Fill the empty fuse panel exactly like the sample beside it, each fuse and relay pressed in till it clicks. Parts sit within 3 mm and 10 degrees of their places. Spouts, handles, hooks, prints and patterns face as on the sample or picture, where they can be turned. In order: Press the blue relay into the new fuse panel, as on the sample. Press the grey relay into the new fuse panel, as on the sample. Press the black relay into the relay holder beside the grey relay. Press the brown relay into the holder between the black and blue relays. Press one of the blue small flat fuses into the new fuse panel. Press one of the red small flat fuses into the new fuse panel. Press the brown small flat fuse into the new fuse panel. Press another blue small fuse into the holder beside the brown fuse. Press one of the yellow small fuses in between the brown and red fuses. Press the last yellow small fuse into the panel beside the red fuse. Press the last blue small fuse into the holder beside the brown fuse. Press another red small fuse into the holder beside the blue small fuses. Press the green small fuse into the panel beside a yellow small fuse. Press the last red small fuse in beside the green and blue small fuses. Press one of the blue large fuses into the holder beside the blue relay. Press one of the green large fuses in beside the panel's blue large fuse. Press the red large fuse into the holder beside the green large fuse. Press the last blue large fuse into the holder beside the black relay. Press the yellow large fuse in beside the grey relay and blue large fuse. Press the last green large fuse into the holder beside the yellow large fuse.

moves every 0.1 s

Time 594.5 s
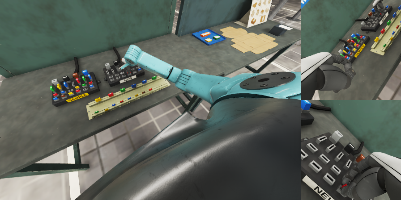C557 R463618382497600508452491587000t516540624i524555625m506554625e542585328 L393574247500600500522500402000t533422595i529390621m506460564e391534152

R503516499
R503516499
Rt504532484i496485494
hold
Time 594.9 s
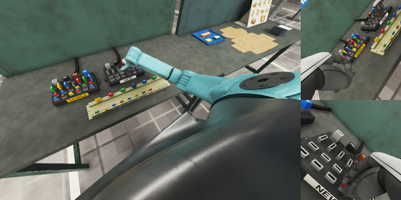C557 R463619382496600509452491587000t515540624i525554625m505554625e543585327 L393574247500600500522500402000t533422595i529390621m506460564e391535152

hold
R503507500t503524489i495490496m500488494
R503504500t501508497i498497499m500495498
R503502500t500499500i500501500m499500500
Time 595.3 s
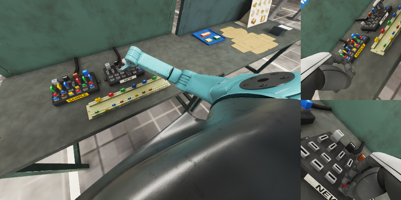C557 R463619381497600508452491587000t515540624i526555625m506555625e543585327 L393574247500600500522500402000t533422595i529390621m506460564e391534152

R502499500t500499500i501500499m499501500
R503491499t500498500i500501499m500501499
R505483497t500498500i500501499m500501499
R512482486t500494500i500504499m500504499e515497503
